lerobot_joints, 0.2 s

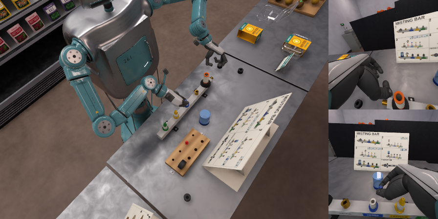R joints 47 24 -82 121 -1 -79 121, 405 35 132, 19 60 -78, 96 -30 1, 0, tips 15 36 124, 16 57 125, 6 45 62. L joints 33 77 -52 137 24 -65 110, 417 281 173, 24 -37 -90, -85 -52 -1, 15, tips 17 -26 106, 17 -68 108, 7 -44 74. Torso joints 400. Base. Camera 775 -449 1049, -39 35 -85, 76 64 -9
{"right_j1.pos": 47.1, "right_j2.pos": 24.3, "right_j3.pos": -82.0, "right_j4.pos": 121.2, "right_j5.pos": -0.5, "right_j6.pos": -79.2, "right_j7.pos": 120.8, "right_grip.pos": 0, "right_thumb_x.pos": 15.3, "right_thumb_y.pos": 36.0, "right_thumb_z.pos": 124.5, "right_index_x.pos": 16.4, "right_index_y.pos": 57.2, "right_index_z.pos": 125.4, "right_middle_x.pos": 6.3, "right_middle_y.pos": 44.9, "right_middle_z.pos": 62.3, "left_j1.pos": 33.1, "left_j2.pos": 76.5, "left_j3.pos": -51.8, "left_j4.pos": 137.3, "left_j5.pos": 24.5, "left_j6.pos": -64.6, "left_j7.pos": 109.6, "left_grip.pos": 16, "left_thumb_x.pos": 17.1, "left_thumb_y.pos": -25.7, "left_thumb_z.pos": 106.2, "left_index_x.pos": 17.0, "left_index_y.pos": -68.4, "left_index_z.pos": 108.2, "left_middle_x.pos": 6.6, "left_middle_y.pos": -43.7, "left_middle_z.pos": 73.7, "t1.pos": 400.5, "forward.pos": 0.0, "left.pos": 0.0, "turn_left.pos": 0.0}

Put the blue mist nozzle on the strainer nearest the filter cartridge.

{"right_j1.pos": 45.6, "right_j2.pos": 21.0, "right_j3.pos": -83.3, "right_j4.pos": 119.1, "right_j5.pos": -2.5, "right_j6.pos": -78.8, "right_j7.pos": 120.6, "right_grip.pos": 1, "right_thumb_x.pos": 16.2, "right_thumb_y.pos": 46.6, "right_thumb_z.pos": 121.2, "right_index_x.pos": 18.0, "right_index_y.pos": 45.9, "right_index_z.pos": 121.4, "right_middle_x.pos": 6.3, "right_middle_y.pos": 44.9, "right_middle_z.pos": 62.2, "left_j1.pos": 33.1, "left_j2.pos": 76.4, "left_j3.pos": -51.9, "left_j4.pos": 137.2, "left_j5.pos": 24.4, "left_j6.pos": -64.5, "left_j7.pos": 109.6, "left_grip.pos": 16, "left_thumb_x.pos": 17.1, "left_thumb_y.pos": -25.7, "left_thumb_z.pos": 106.2, "left_index_x.pos": 16.9, "left_index_y.pos": -68.5, "left_index_z.pos": 108.1, "left_middle_x.pos": 6.6, "left_middle_y.pos": -43.7, "left_middle_z.pos": 73.8, "t1.pos": 400.6, "forward.pos": 0.0, "left.pos": 0.0, "turn_left.pos": 0.0}
